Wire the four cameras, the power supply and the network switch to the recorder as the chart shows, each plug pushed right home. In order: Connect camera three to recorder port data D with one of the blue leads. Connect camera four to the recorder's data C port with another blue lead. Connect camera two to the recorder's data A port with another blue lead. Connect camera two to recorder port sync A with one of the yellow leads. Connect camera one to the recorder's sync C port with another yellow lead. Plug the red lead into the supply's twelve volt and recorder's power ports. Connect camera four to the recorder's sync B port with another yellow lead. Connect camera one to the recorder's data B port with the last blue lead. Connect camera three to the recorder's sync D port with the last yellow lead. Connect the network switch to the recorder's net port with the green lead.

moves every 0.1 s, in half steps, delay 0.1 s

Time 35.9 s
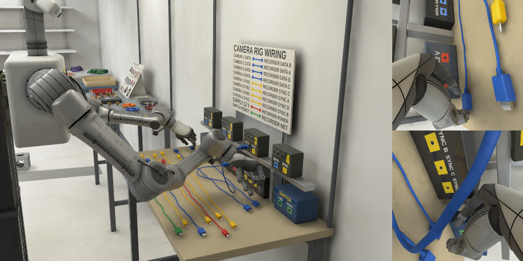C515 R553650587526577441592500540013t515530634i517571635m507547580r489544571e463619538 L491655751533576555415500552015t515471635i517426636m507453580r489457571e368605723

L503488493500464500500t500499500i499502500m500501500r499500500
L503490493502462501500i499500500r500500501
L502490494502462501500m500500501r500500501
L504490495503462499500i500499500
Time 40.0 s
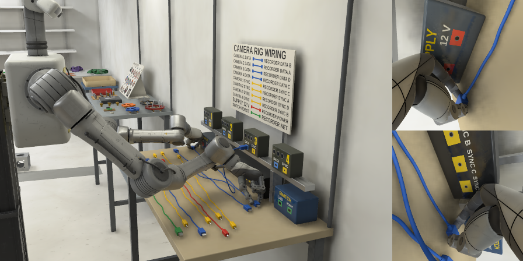C515 R553659588517577438594505532003t516536634i517564635m507547575r489544566e463619544 L495659751482577562406505466003t516463634i517434635m507453574r489457566e395623694

Rt504535484m500500497r500501497 Lt501484494m500500497r500499497
Rt504535483m500500497r500501497 Lt501484495m500500497r500499497
Rt504535483m500500497r500501497 Lt501484495m500500497r500499497
Rt504535483m500500497r500501498 Lt501484495m500500497
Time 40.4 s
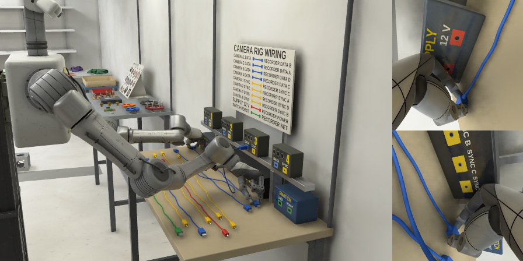C515 R553659588517577438594505532003t516536633i517564635m507548571r489545563e463619544 L495659751482577562406505466003t516463634i517434635m507452571r489455562e395623694

R499498497t504535484m500501497r500501498 Lt501484495m500499497r500499499
Rt504534484r500501499 Lt501484495r500498499
Rt504534484r500501499 Lt501484495
Rt504535484 Lt501484495
Rt504535484 Lt501484494
Rt504535484 Lt501484494
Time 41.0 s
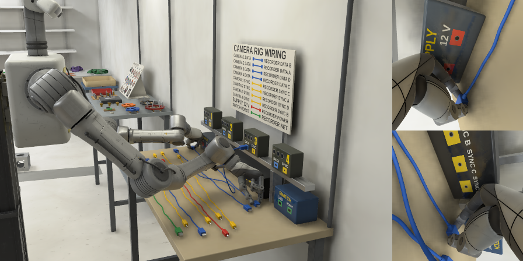C515 R553659588517577438594505532003t516536633i517564635m507549568r489546560e463619544 L495659751482577562406505466004t516463634i517434635m507451568r489453560e395623694

R496492499500498500500t504535484 L497492497502502501500t501484494
R492482499500496500500t505535484 L492482493502506501500t501484495
R484468498500490500500t505535484 L484466487500510500500t501484495i503515494
R475450499500484500500t505535484 L477448481500516500500t501484495
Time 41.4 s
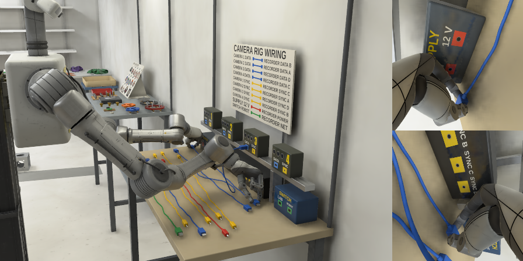C515 R552657588518577439594505535003t516537633i517564635m507549568r489546560e463619543 L494657750483576563405505469004t516463634i517434635m507451568r489453560e393623694

R466432500500478500500t505535484e503500460 L471432474500522500500t501482494i503517494
R461420500500474500500t505535484e507496455 L465420469500526500500t502478492i503520492
R462420498500472500500t505535484 L468422462500528500500t503474490i504524490
R468428494500470500500t505535484 L478432453500530500500t503471488i505527488
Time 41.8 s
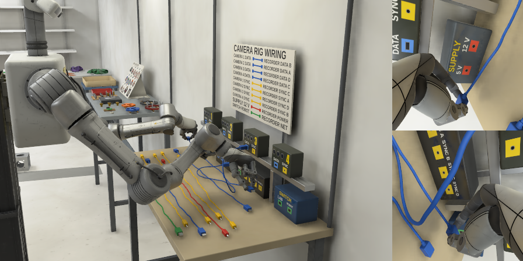C515 R546643588529577443586505550003t516537633i517564635m507549568r489546560e463620534 L488643745494576565401506485003t516463634i517434635m507451568r489453560e383624699

R476444489500468500500t505535484 L491448441497532501500t503469486i504531485
R486460482499464502500t505535484 L502466428497534501500t504466483i503534482
R492470477499464502500t505535484 L510480418500536500500t504466484i506534483
R495476474500464500500t505535484 L517488412500536500500t504466484
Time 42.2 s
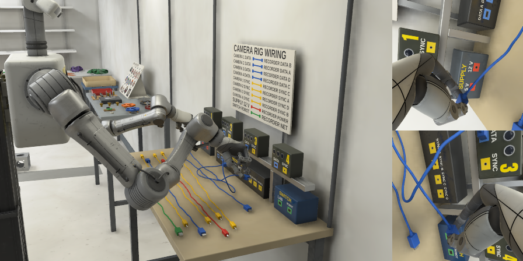C515 R542632586543577453569505572003t516537633i517564635m507549568r489546560e463619520 L488634730512576564401505512002t517462634i518434635m507451568r489453560e376623704

R495480474500462500500t505535484 L519492413499536502500t504466484
R495478474500462500500t505535484 L519492411499538502500t504466484
R495480474500462500500t505535484 L519492411498538499500t504466484
R496478473502462501500t505535484 L519492411498538499500t504466484
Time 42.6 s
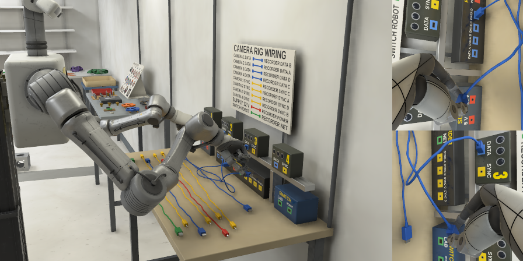C515 R542628582555576466547505588003t516537633i517564635m507549568r489546560e462615505 L493633711528576559407505537003t517462634i517435635m507451568r489453560e376623704

R496480473502462501500t505535484 L519492411498538499500t504466483
R497480473502462501500t505535484 L519492413498538499500t504466484
R497480475500462500500t505535484 L521492414498538499500t504466484
R497478475499462502500t505535484 L521492414498538499500t504466484
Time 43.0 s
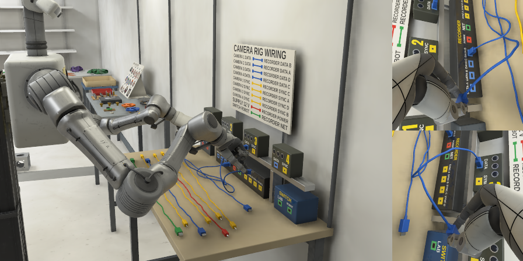C515 R541624577562576482522505597003t516537633i517564635m507549568r489546560e461606491 L498631692542576549421505561002t517462634i517434635m507451568r489453560e379621706

R499478474501464503500t505535484 L522494416498538499500t504466484
R501480475502464501500t505535484 L521496418497538501500t504466484
R505484481502466501500t505535484 L524504432497536501500t504466484
R515488489502468501500t505535484 L530516451498532499500t504466484
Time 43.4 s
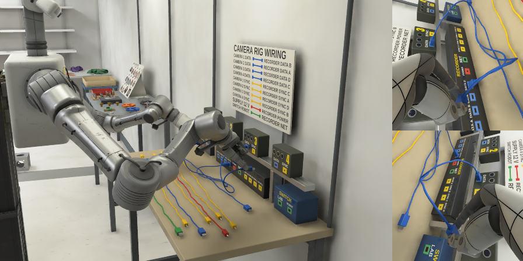C515 R542620573565576498496505600003t516537633i517564635m507549568r489546560e462595480 L503631675553576537439505579002t517462634i517434635m507451568r489453560e385617707

R529492498504472501500t505535484 L537532478498528499500t504466484
R540496507504478501500t505535484 L543544500498524499500t504466484
R544498513503482503500t505535483 L546554514496522499500t504466484
R547498516504482501500t505535483 L546558520496522499500t504466484
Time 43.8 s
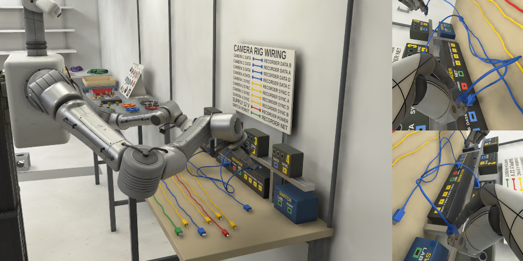C515 R548620574564576510481503598003t516537633i517564635m507549568r489546560e465588479 L511638672558576527452505588002t517462634i517434635m507451568r489453560e389613709

R544498515504484501500t505535484 L543554521496520499500t504466484
R538498513502486501500t505535484 L538550519498518499500t504466484
R530498512502488501500t505535484 L530538516498514499500t504466484
R521498508502492501500t505535483 L521524512498508499500t504466484
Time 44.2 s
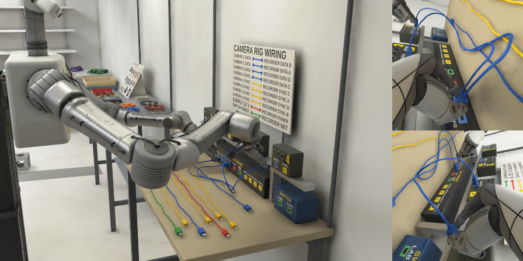C515 R558620578561577519469501595003t516537633i517564635m507549568r489546560e473584486 L521651676562577517466507594002t517462634i517434635m507451568r489453560e398606711

R509498504500496500500t505535483 L510512508498504499500t504466484
Rt505535483 Lt504469486i506531485
Rt505535484 Lt503477491i504524490m500499499r500500499
Rt505535484 Lt502485495i503516495
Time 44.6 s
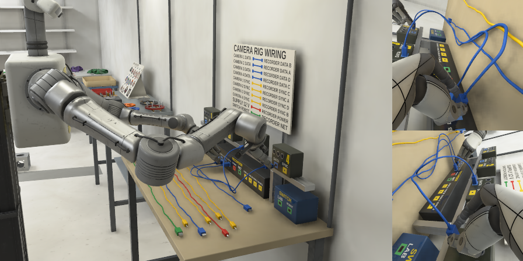C515 R560620578560577521467501594003t516537633i517564635m507549568r489546560e474584488 L523653677563577515468508594003t517462634i517434635m507451568r489453560e399605711

Rt505535484 Lt502485495
Rt505535483 Lt502485495
Rt505535483 Lt502485495i502516494r500500501
R497496503t505535484
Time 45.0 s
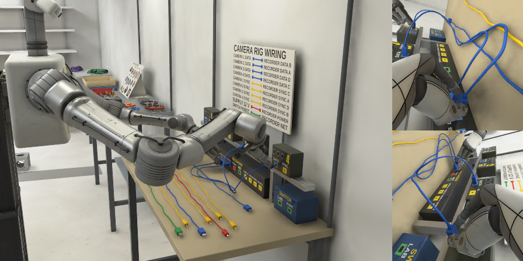C515 R560620578560577520467501594003t516537633i517564635m507549568r489546560e474584488 L523653677562577515468508594004t516463634i518434635m507451567r489453559e400604710

Rt505535484
Rt505535484
R497498501t505535483
Rt505535483
Rt505535484
R497498501502500501500t505535484 L500498500
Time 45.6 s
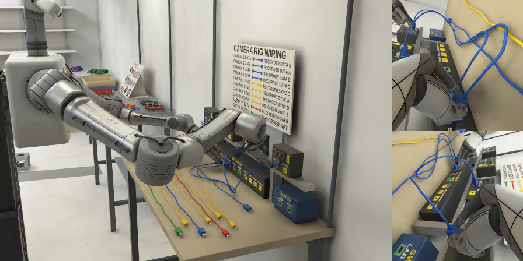C515 R560620578560577520467501594003t516537633i517564635m507549568r489546560e474584488 L523653677562577515468508594004t516463634i517435635m507451567r489453560e400605710

R499498502504498501500t505535484 L501498503502498501500
R503498503506498502500t505535483 L505498504
R506498502506500502500t505535483 L507498505503496499500
R507498503504500501500t505535484 L509496505
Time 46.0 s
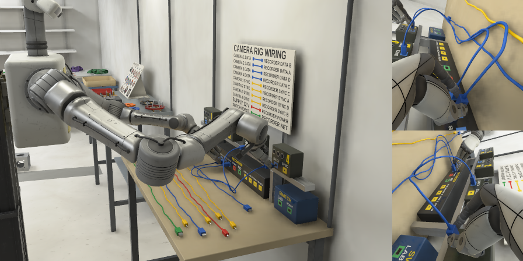C515 R561620579559577523466498594003t516537633i517564635m507549568r489546560e474584489 L524653678562577517467507594004t516463634i517435635m507451567r489453560e400604710

R509498505t505535484 L509496505
R509496505t505535484 L507496505
R507498505t505535484 L507498505t503482494i503517494m500501501
R505500504t505535484 Lt503478492i503520492
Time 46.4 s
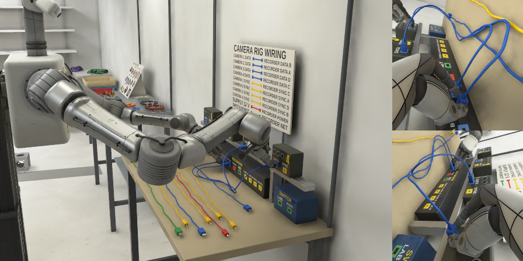C515 R562620579559577524466497594003t516537633i517564635m507549568r489546560e475585491 L525652679562576518466506594004t516463634i517435635m507451567r489453560e402604709

Rt505535484 Lt504474490i504524490
Rt505534484 Lt504471488i505527488
Rt505534484 L504498501500500500500t505468486i506530486
Rt505535484 L504498501t505465483i506533483
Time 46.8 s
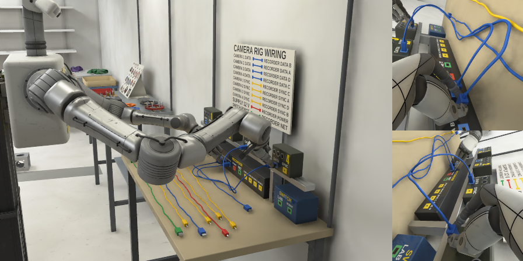C515 R562620580559577524466497594003t516537633i517564635m507549568r489546560e475585491 L525652679562576518466506594003t516463634i517435635m507452568r489453560e402604709

Rt505535484 Lt505465483
Rt505535484 Lt505465483
R507500505t505534484 L505500504t505466483
R509502504t505534484 L509500505t505466483
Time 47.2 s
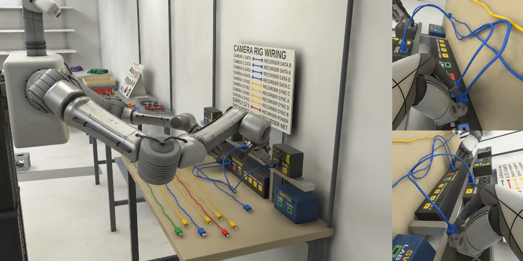C515 R562620580559577524466497594003t516537633i517564635m507549568r489546560e475585491 L525652679562577518466506594002t517462634i517435635m507452568r489453560e402604709

R511504504t505535484 L512502507t505466484
R515504506t505534484 L514504508t505466484
R517504506t505534484 L516504508t505466484
R517504506t505534484 L516504508t505466484
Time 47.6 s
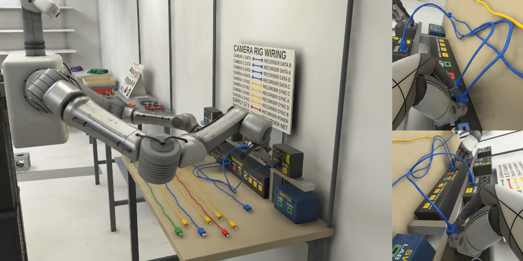C515 R563620580559577524466496594003t516537633i518564635m507549568r489546560e476585492 L526653679562577518466506594002t517462633i517435635m507452568r489453560e404603709

Rt506535484 Lt505466484
Rt504534484 Lt504465483
Rt504534484 Lt504465483
Rt504534484 Lt504465483
Rt504534484 Lt504465483
R507502503t504534484 L507502505t504465483
R505502504t504534484 L505500504t504465483
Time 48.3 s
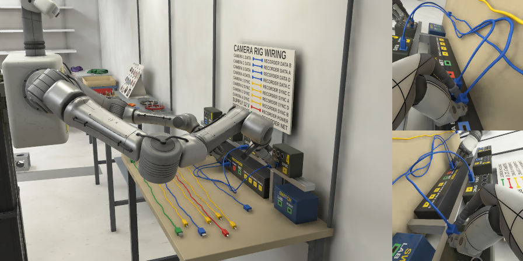C515 R564621580559577524466496594003t516537633i518564635m507549568r489546560e477585493 L527653679562577518466506594002t517462633i517435635m507452568r489453560e405603708

R501500503t504534484 L500500500t504465483
R496500500t504534484 L496500499t504465483
R494500500t504534484 L494498498t504465483
R492498499t504534484 L492498499t504465483
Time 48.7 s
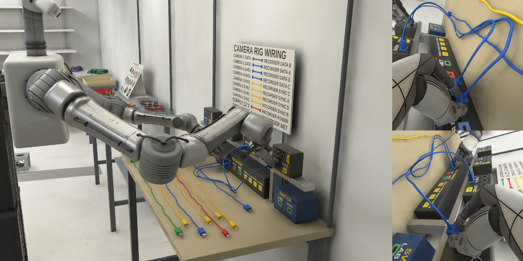C515 R564621580559577524466497594003t516536633i517564635m507549568r489546560e476585492 L527653679562576518466506594003t516462634i517435635m507452568r489453560e403603709

Rt504534484 L492498499t504465483
Rt504535484 Lt504465483
Rt504535484 Lt504465483
Rt504534484 Lt504465483
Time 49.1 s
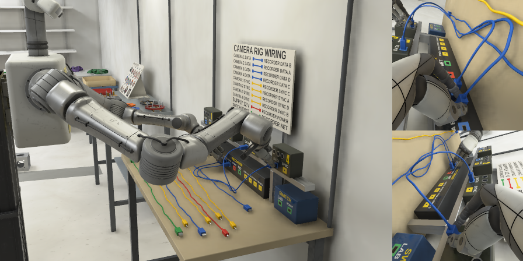C515 R564621580559577524466497594003t516536633i517564635m507549568r489546560e476585491 L527653679562576518466506594003t516462634i517435635m507452568r489453560e403604709

Rt504535484 Lt504465483
R499500502t504535484 L498498499t504465483
R503500503t503527489i505473488 L504500501t503473489i505526489
R503500503t501509497i502490497 Lt501490497i502509497
Rt500499500i500501500 Lt500501500i500499500
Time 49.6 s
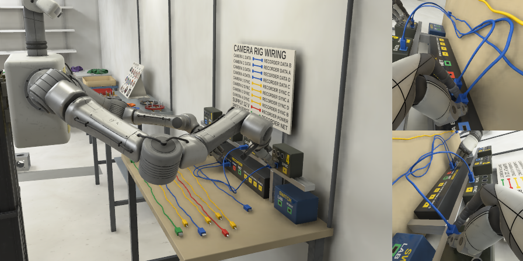C515 R564621580559577524466497594004t516536634i517564635m507549568r489546560e476585492 L527653679562576518466506594003t516462634i517435635m507452568r489453560e403603709

hold
Li500499500
Rt500500499i500501500 Lt500500499
Rt500498500i500503500 Lt500502500i500498500
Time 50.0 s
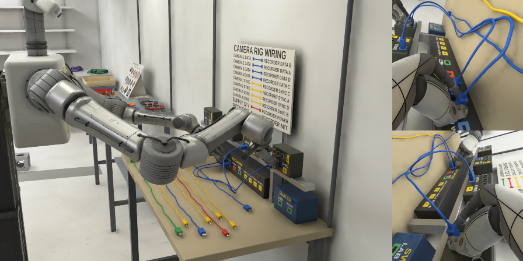C515 R564621580559577524466497594007t516534634i517566635m507549568r489546560e476585492 L527653679562576518466506594006t516465634i517432635m507452568r489453560e404603709

Rt499496500i499505500m500499503r500499503 Lt499503500i499496500
Rt499495501m500498505r500499506 Lt499503500
Rt499498501m499499508r500499506 Lt500502500i500496500
Rm499500505r500499506 L496496500i500498500
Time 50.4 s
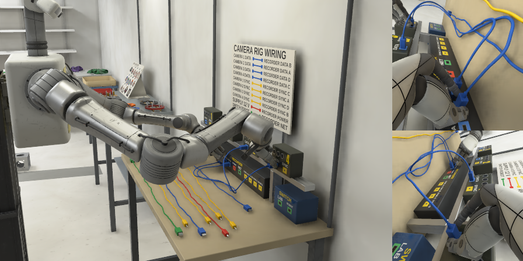C515 R564621580559577524466497594013t515529634i516571635m507547573r489545565e476585492 L527653679562576518466506594011t516468634i516430635m507452568r489453560e404603709

R490494498500502500500t500501500m500500503r500499505 L491490496502498501500t500499500
R481490495498506499500m500500502r500499504 L481480493502494501500
R464486488498512499500m500500502 L465462486502488501500t500501500m500501503r500501503
R448482484499516497500m500500502 L450446481504482501500t500502500i500501500m500501507r500501505
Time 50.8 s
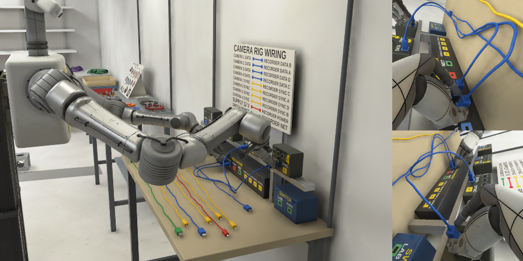C515 R561620579560577521470497595013t515530634i516572635m507547577r489544571e474585488 L524649678561577521462505592011t516468634i516428635m507452568r489453561e400605710

R436476482499520497500m500500502 L437434474506476502500m500502508r500501506
R430474481498524499500m500500502 L434428472506474502500m499500506r500501506
R435480486498526499500m500500502 L437432486504470501500m499499504r500501505e471534487
R445490492498528499500m500501502 L443444504504468501500m500500502r500502504e474530484
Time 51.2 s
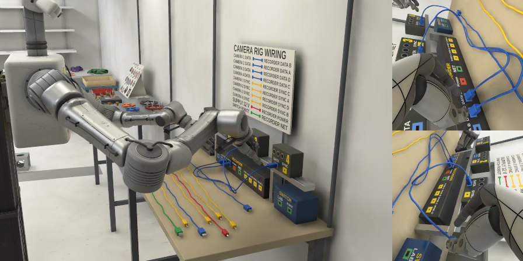C515 R548615574563577509486499599013t515530634i516571635m507546579r489544571e466586479 L511635674554577534445501584012t515469634i517429635m507453577r489455569e391612709

R460500499498530499500 L449464527502466501500i500500501m500500502
R472506506498532499500 L456478547503464499500m500500502
R480514512498534499500 L460492564501462498500m500500502r500500501
R483518515498534499500 L462498571500462500500m500500502
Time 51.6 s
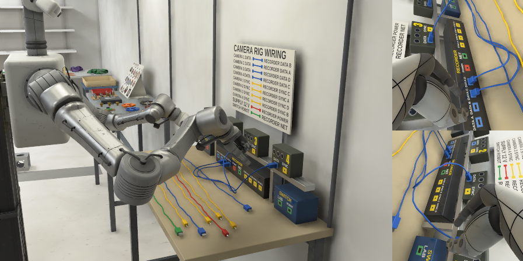C515 R542616574564577496506500600013t515530634i516571635m507547580r489544571e463593479 L502630681546576546428501570012t515469634i517428636m507453579r489456571e386616708

R485520516501534498500 L463500574500460500500
R486520514501536498500 L465498574501460498500
R486520514498536499500 L463500574501460498500
R486518514498536499500 L465498574503462499500t500501501
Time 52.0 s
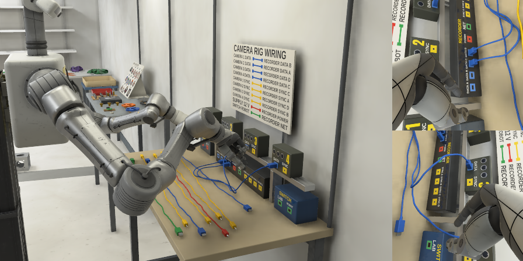C515 R539620576561577481531499595013t515530634i516571635m507547580r489544571e461604488 L494629697532576556412503547012t515469634i517428636m507453580r489456571e380620707

R486518514498534499500 L464500576503462499500
R488520515498534499500 L465500574501460498500
R488520515498536499500 L465500574501460498500
R488522515497536501500 L465500574500460500500
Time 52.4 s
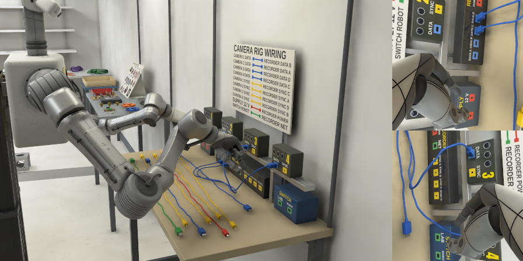C515 R536625578553577464557499582013t515530634i516571635m507547580r489544571e460615502 L485629715515576563402504518013t515470635i517428636m507453580r489456571e375622705

R489522513497534501500 L465502574500462500500
R491524512498534499500 L468504571500462500500
R498532510498534499500 L473516565502462501500
R510542508498532499500 L478530552501464503500
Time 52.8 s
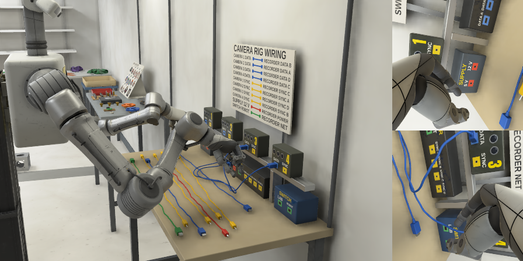C515 R535629580544577453573499568013t515530634i516571635m507547580r489544571e459619511 L479630728500577564400505494013t515470635i517428636m507453580r489456571e374623704

R523558502500530500500 L485550539500464504500
R532568500500530500500e502508544 L491562529500466504500
R536568497500526500500 L495566519500470504500
R534558496500522500500 L495560513500476504500
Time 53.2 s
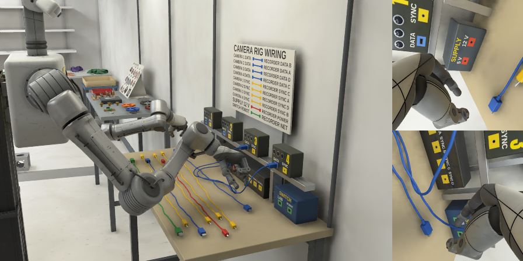C515 R541643580531577444588500548013t515530634i516571635m507547580r489544571e459623523 L475643737480577561406502467013t515470635i517428636m507453580r489456571e377627699

R523542496500514500500 L495544507500484504500
R513526499500508500500 L496526505499490502500
R505512498 L497512501500494500500
hold
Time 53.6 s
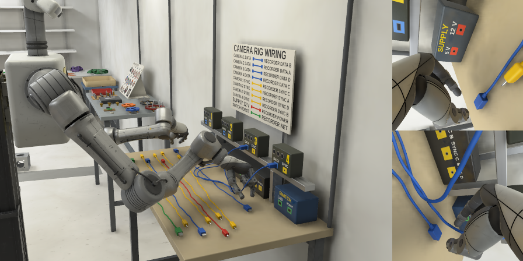C515 R544650580526577442591500541013t515530634i516571635m507547580r489544571e459623527 L475649738474577559409500459013t515470635i517428636m507453580r489456571e379628696

hold
R498498499
R498500499 L498500499
R498508499 L498508499500502500500
R499518497500502500500 L498516499
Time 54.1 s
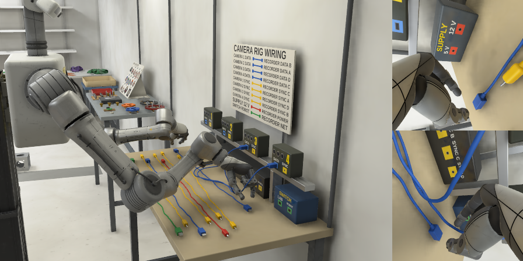C515 R544650580526577442591500541013t515530634i516571635m507547580r489544571e459623527 L475650738473576559409501458013t515470635i517428636m507453580r489456571e380628696

R497526497 L496526499499502502500
R496532499 L497532497
R496532499 L496530499
R498526499 L498524499
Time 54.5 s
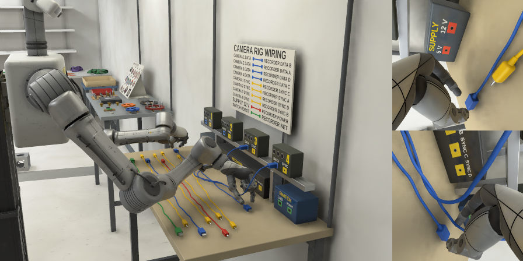C515 R544655580526577441592500540013t515530634i516571635m507547580r489544571e458624528 L474655738473576559409499459013t515470635i517428636m507453580r489456571e379629695

R499516497 L498516499
R499508497 L499508497
R499502497 L499502497
R498500499
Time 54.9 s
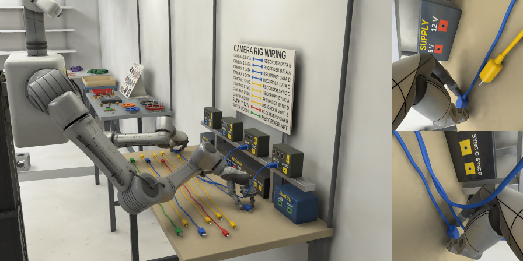C515 R544660580526577441592500540013t515530634i516571635m507547580r489544571e456625528 L474660738473576559409499459013t515470635i517428636m507453580r489456571e378630694

Rt500502500i500498500 Lt501497500i500503500
Rt501505500i500495500 Lt501494500i500507500
Lt501494500
Rt501504500i501494500 Lt501495500i501508500
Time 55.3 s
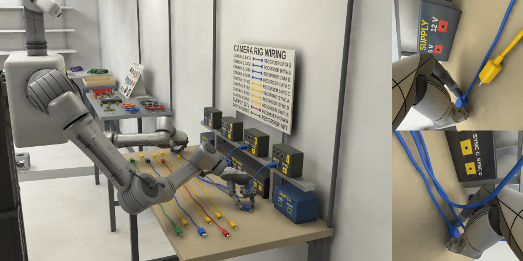C515 R544660580526577441592500540009t516533634i516569636m507547580r489544571e456625528 L474660738474576559409500460007t516466635i516432636m507453580r489456571e378630694

Rt501504500i501494500 Lt500499499i501504499
Rt500499500i500498500 Lt501486495i503516494m500500498r500500498
Rt501515496i502484495m500500498r500500499 Lt503472489i505528487m500500496r500500497
Rt503529489i505470487m500500496r500500497 Lt503470488i505528487r500500497
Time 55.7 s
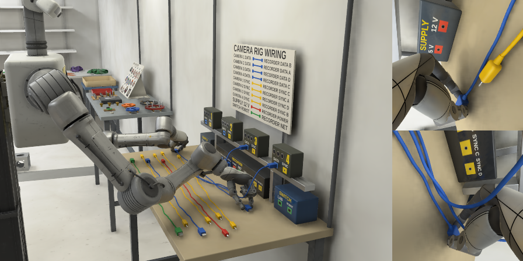C515 R544660580526577441592500540006t516534635i516566636m507547580r489544571e456625528 L474660738474576559409500460004t516465634i517436636m507453579r489456570e378630694

Rt504531487i506470486 Lt502476491i503522491m500500497r500500497
Rt502524491i504476490m500500497r500500497 Lt503473490i504525489m500500497r500500497
Rt503527489i504472487m500500497r500500497 Lt502481493i503518493m500500497r500500497
Rt502520493i504480492m500500497r500500497 Lt502483494i503516494m500500497r500500497
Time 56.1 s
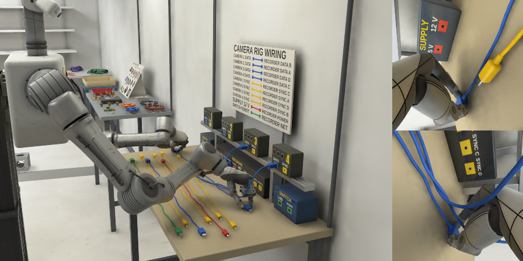C515 R544660580526577441592500540003t516537634i517565636m507548576r489544568e456625528 L474660738474576559409500460003t516464634i517436635m507453575r489456567e378630694

Rt502522492i504478491m500500497r500500497 Lt502482494m500500497r500499497
Rt503526490i504474489m500500497r500501497 Lt502482494m500500497r500499497
Rt503529488i505470487m500500497r500501497 Lt502482494i503517494m500500497r500499497
Rt503526490i504474489m500500497r500501497 Lt502482494m500500497
